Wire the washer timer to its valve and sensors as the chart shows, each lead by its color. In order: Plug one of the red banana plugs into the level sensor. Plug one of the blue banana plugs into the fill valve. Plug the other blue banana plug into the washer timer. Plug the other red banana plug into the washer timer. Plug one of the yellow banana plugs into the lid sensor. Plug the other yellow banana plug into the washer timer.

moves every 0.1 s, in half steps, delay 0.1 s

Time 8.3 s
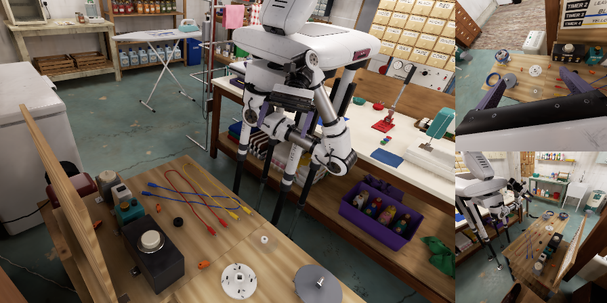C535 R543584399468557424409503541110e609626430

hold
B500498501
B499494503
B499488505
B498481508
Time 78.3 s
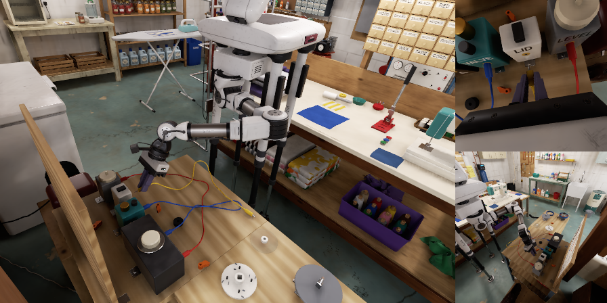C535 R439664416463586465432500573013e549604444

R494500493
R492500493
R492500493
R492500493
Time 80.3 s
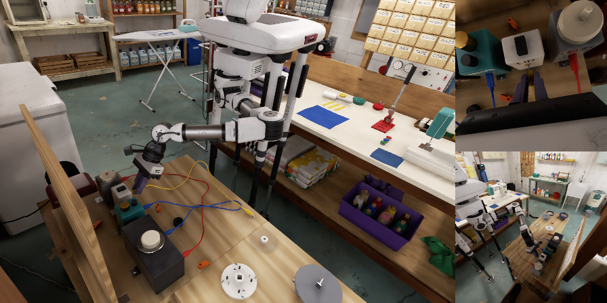C535 R435664412463586465432500573013e545604443

R491500490499500502500
R488500487
R487502489
R487502489
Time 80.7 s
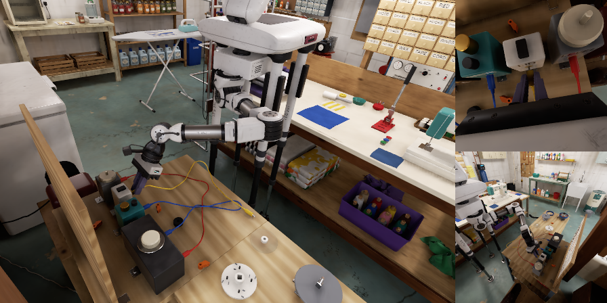C535 R434664411463586465432500573013e544605442

R487502489
R486502486
R484502486
R485502484
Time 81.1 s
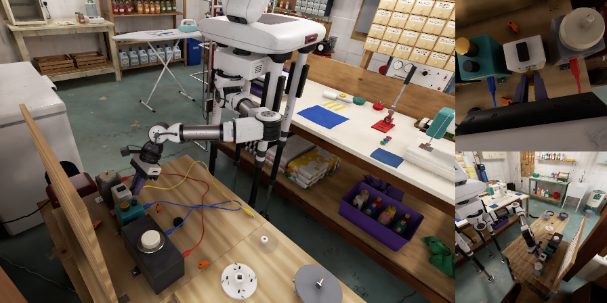C535 R433664411464587466432500573013e543604442

hold
hold
R494500493
R497500497
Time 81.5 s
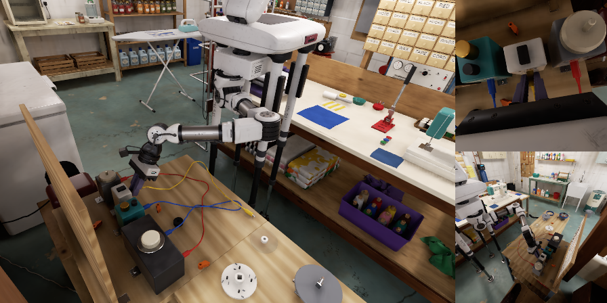C535 R432664410464587466432500573013e542605441

R500500500
R501500503
hold
hold
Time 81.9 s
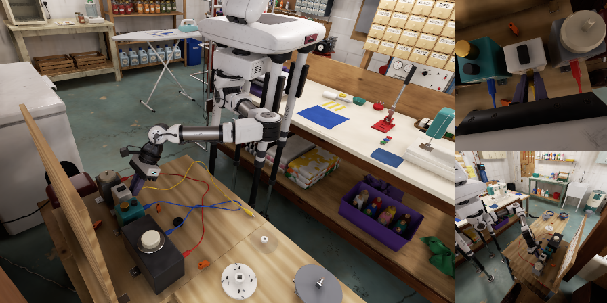C535 R432664410463586465432500573013e543605442

R503500503500500500515
hold
hold
hold
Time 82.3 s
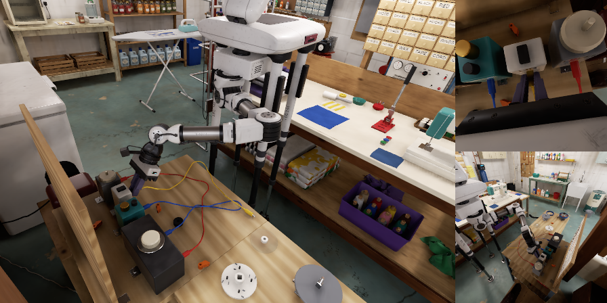C535 R432664410462586465432500573013e543605442

hold
R500498500
hold
hold
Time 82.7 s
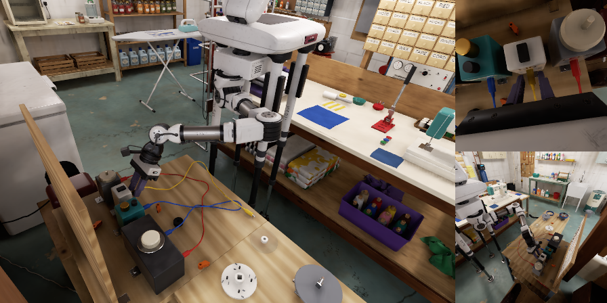C535 R433664410463586465432500573028e544605442

R502498501
R510486508
R522470517
R547450524500494500500
R569442526500486500500
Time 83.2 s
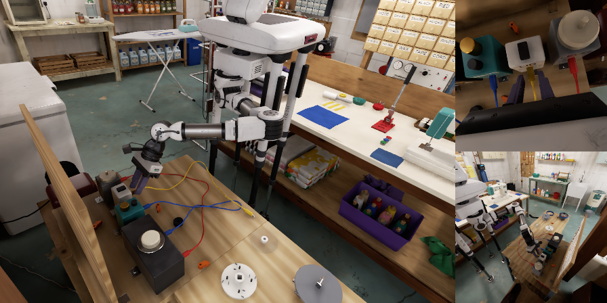C535 R435661412463586465432500573028e546603443

R584450521500476500500
R588468511501466498500
R583484501503462499500
R576492496502460501500
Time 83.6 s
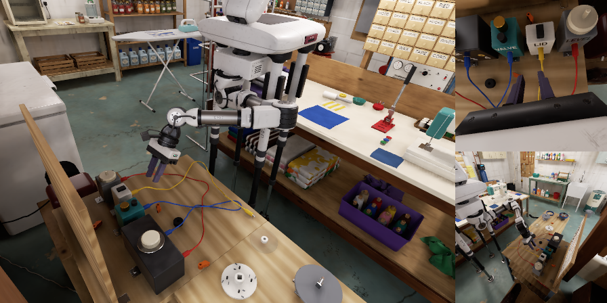C535 R451651416469586459421500561028e558596451

R573500493500458500500
R571502492501458498500
R569504492501460498500
R570502490501460498500
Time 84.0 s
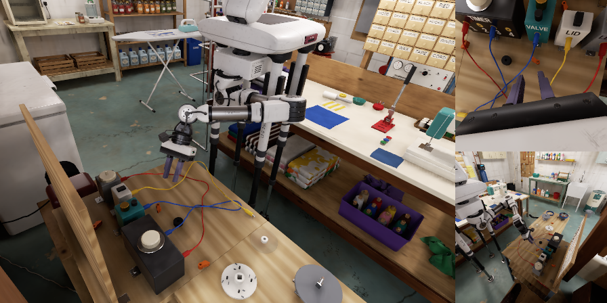C535 R466650415481586452407500536028e566593457

R572502490500460500500
R571502492500460500500
R569504492502460501500
R569504492503458499500
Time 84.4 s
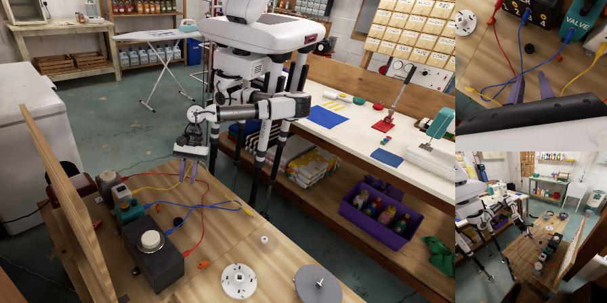C535 R481650414496586449400499508028e571592462

R572502490501458498500
R571502492500460500500
R572502490500460500500
R569502492500460500500
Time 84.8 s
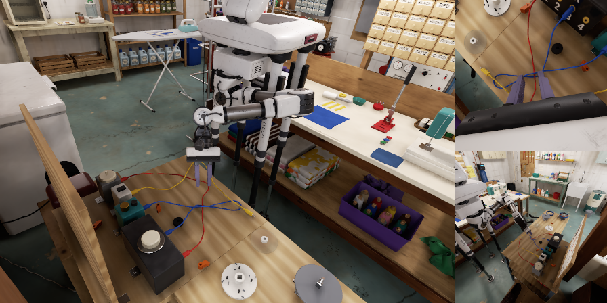C535 R496651412510586450402499478028e575590467

R569504492501460498500
R569506492501460498500e511490517
R570510490500460500500
R570516490500460500500
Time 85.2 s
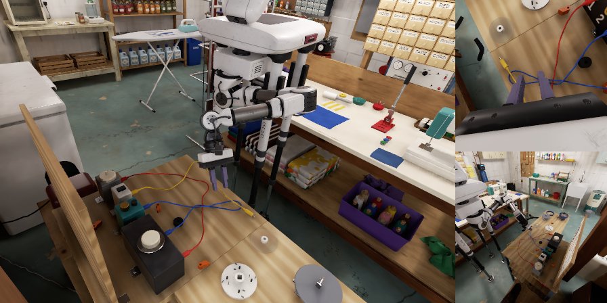C535 R510652410524586456413500451028e578589471

R574532489502460501500
R577544488502462501500
R571556488500472500500
R558558492500482500500
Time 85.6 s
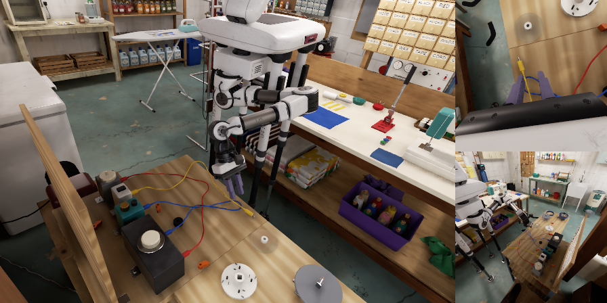C535 R526658408535587465430500429028e581592474

R538550495
R524534494
R511520498
R506512500
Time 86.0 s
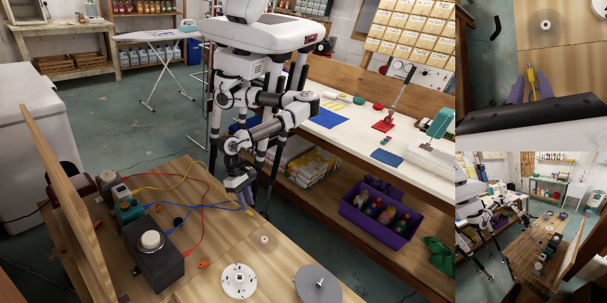C535 R535668407538587468436500423028e584597476

hold
hold
hold
R501502498
R501506498
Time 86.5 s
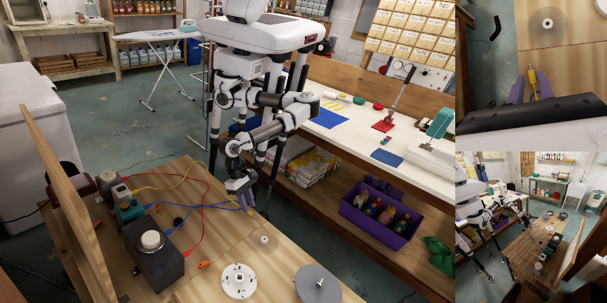C535 R536670407538587468436500423028e585598477

R503510499
R503510499
R503512499
R501512498
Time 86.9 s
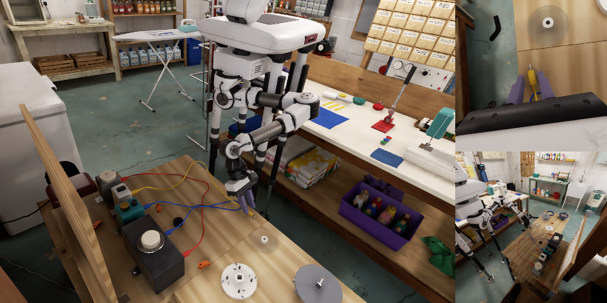C535 R536671406538587468436500423028e585599476

R500512500
R500510500
R500510500
R500508500
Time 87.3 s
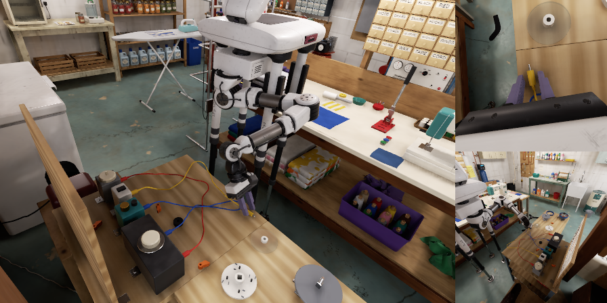C535 R536674406538587468436500423028e585600476

R500508500
R500508500
R500500500
hold
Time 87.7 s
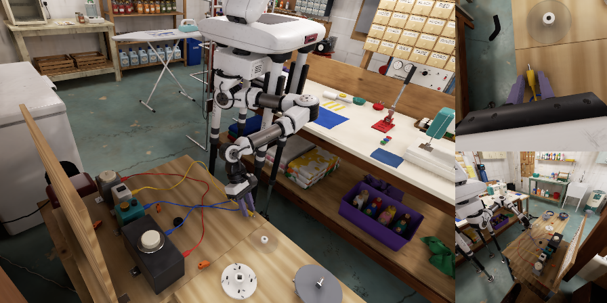C535 R536674406538587467436500423028e585601476

hold
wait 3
R500500500500500500472
hold
R500498500
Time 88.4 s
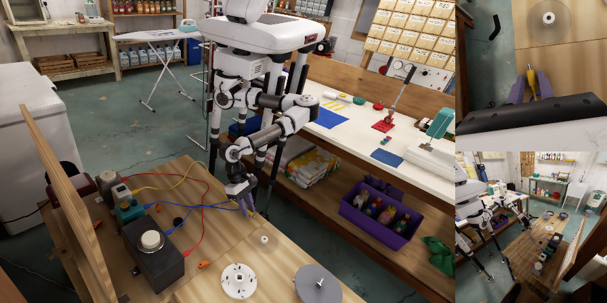C535 R536674406538587468436500423028e585601476

hold
hold
hold
R500498500
R496484499
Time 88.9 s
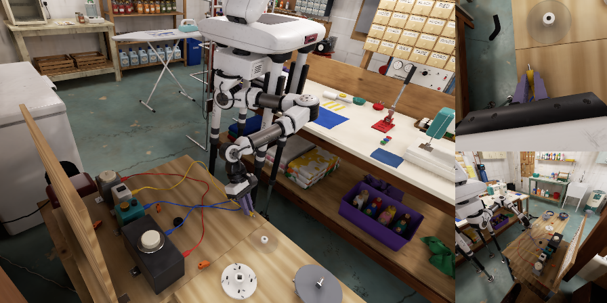C535 R536674406538587468436500423012e585600476

R493464497
R481436495498506499500
R470416493500516500500
R464420493501526498500
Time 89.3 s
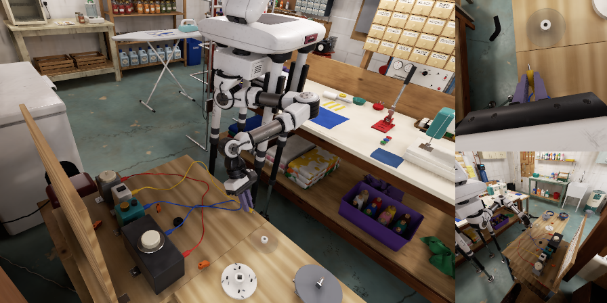C535 R534667406537587467435499424012e584597476

R462440492501534498500
R459460491500538500500
R457470490499540502500
R457478490500540500500
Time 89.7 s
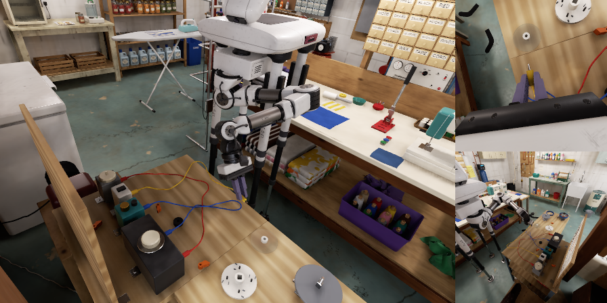C535 R526654404530586460419500441012e583590477

R455484490500540500500
R450492490500540500500
R450496490499540502500
R450498490497540501500
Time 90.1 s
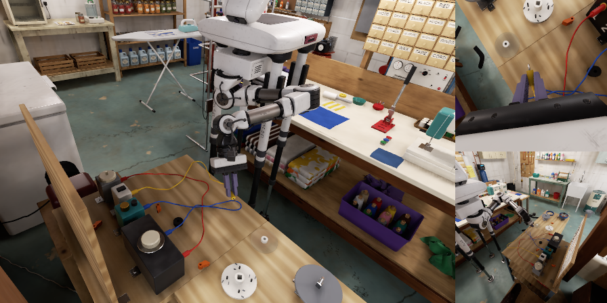C535 R517650402517587453406500466012e583590477

R450502490498540499500
R450504490500540500500
R451506488500538500500
R451504488499538502500
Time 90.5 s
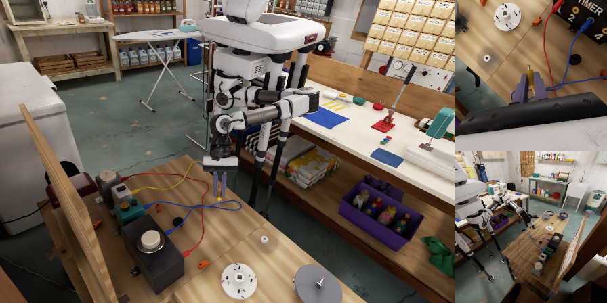C535 R506650400503586450400500495012e582593475

R450504490500540500500
R452504491500540500500
R450504490500540500500
R451506488499540502500
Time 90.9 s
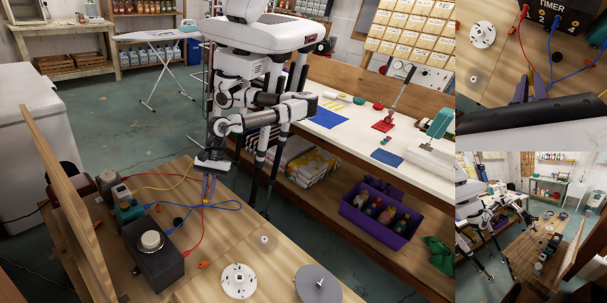C535 R496651397489587451403500523012e580596471

R451506488499540502500
R451508488500540500500
R452510486500538500500
R447518482500538500500
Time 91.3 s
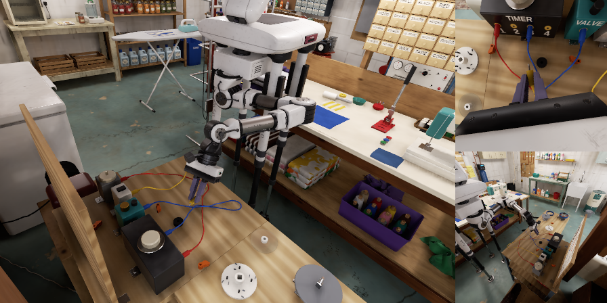C535 R486653395475587456413500550012e578600467

R444524479500538500500
R444536473499530502500
R451548467499520502500
R462540469
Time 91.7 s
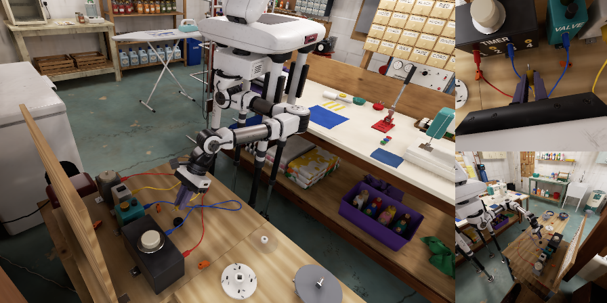C535 R475658390465587465429500570012e571606459

R473522475498502499500
R484508486
R490502492
R498500495
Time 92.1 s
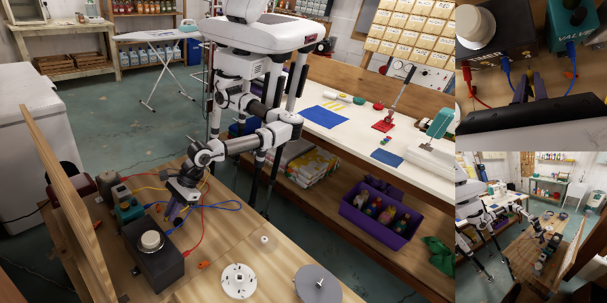C535 R468664385463586466432500573012e566610454

hold
hold
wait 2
R498500499
R495500496
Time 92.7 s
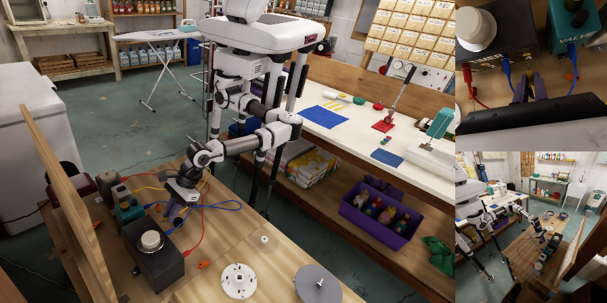C535 R468664385463586465432500573012e565610454

R492500493
R490500492
R490500492
R492500493
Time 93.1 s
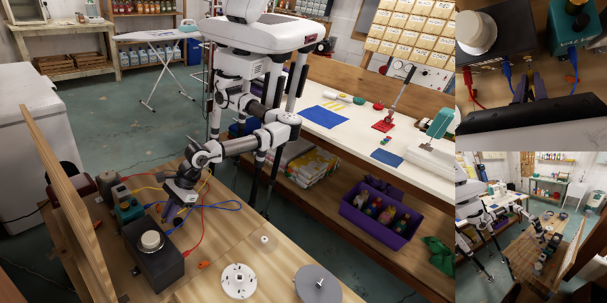C535 R467664383463586465432500573012e564610452

R492500493
R492500493
R490500492
R490500492
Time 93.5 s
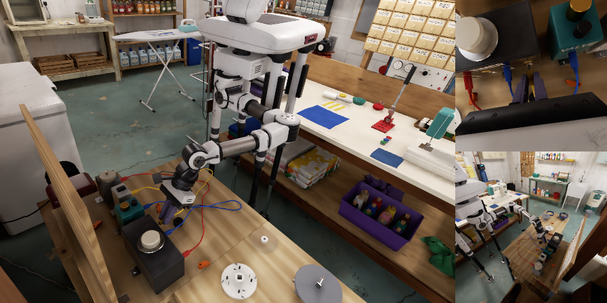C535 R465664382463586465432500573012e562610451

R492500493
R492500493
R489500489
R487500489
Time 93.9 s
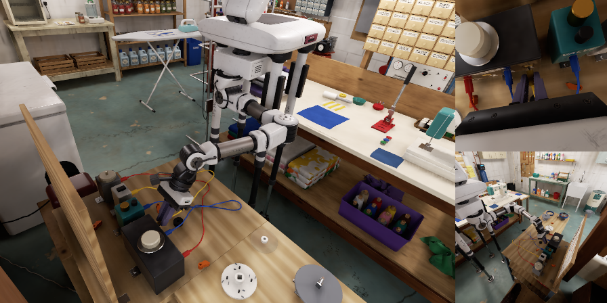C535 R464664381464587466432500573012e560610450

R489500489
R487500489
R486500486
R488500487
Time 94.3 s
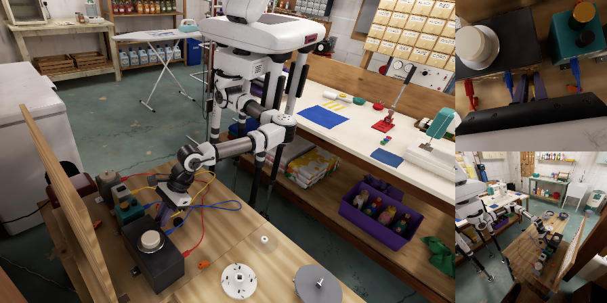C535 R462664379464587466432500573012e558610449

R489500489
hold
R491500490
R494500493
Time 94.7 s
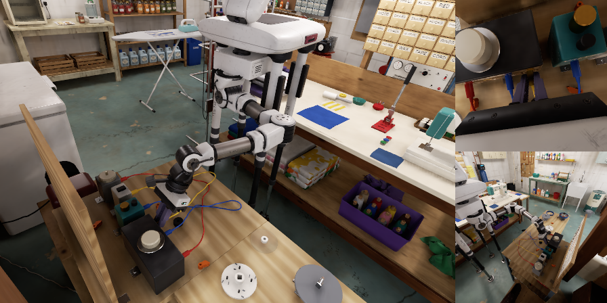C535 R462664379464587467432500573012e557610448

R497500497
R500500500
R502500501
R501500503
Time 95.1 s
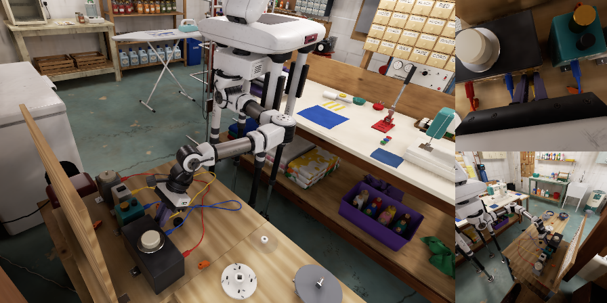C535 R462664379464587466432500573012e558610449

hold
hold
R501500503500500500516
hold
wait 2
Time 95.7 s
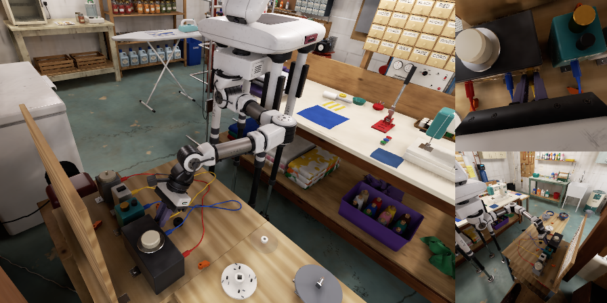C535 R462664379463586465431500573012e559610449

hold
hold
R503492503
R510478508
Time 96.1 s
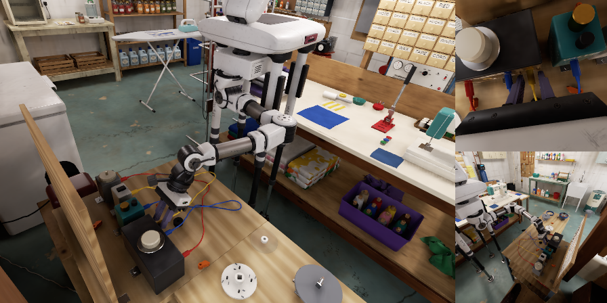C535 R462664379463586465431500573028e559610449

R518458521
R525442537
R527432553
R526430563
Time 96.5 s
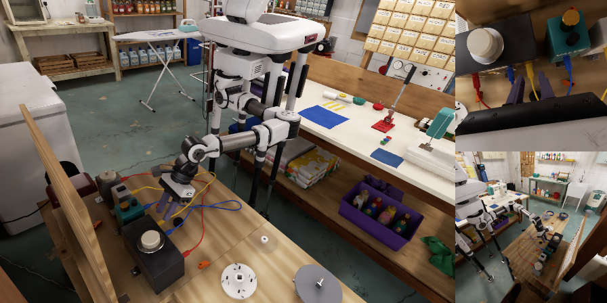C535 R465656384463586465431500573028e563606452

R523432570
R519436575
R515444574
R513456562
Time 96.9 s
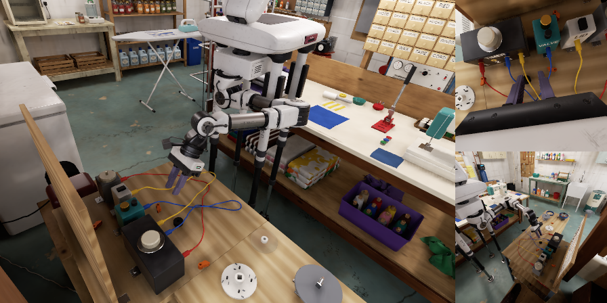C535 R470642398463586465431500573028e571598460

R509468546
R503478531
R502490518
R502496507
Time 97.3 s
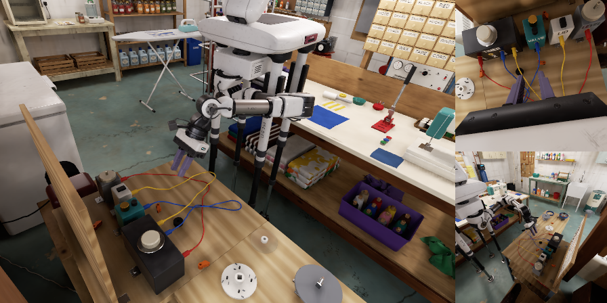C535 R472634408463586465431500573028e575593466

hold
hold
hold
hold
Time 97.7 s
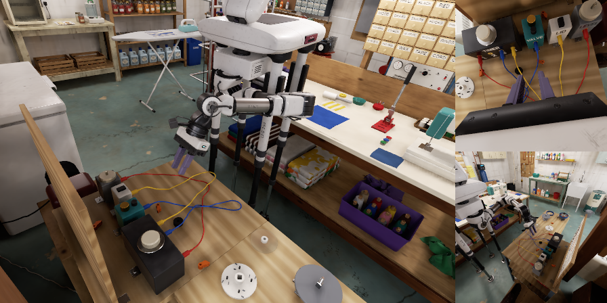C535 R472634409463586465431500573028e575593466

hold
hold
hold
hold
